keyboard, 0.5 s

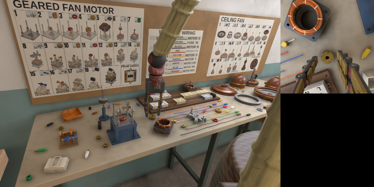R 82 417 707, 0 100 0, -100 0 -8, 50. Camera 459, 2 41 91, 100 -4 0

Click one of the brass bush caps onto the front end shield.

> f13
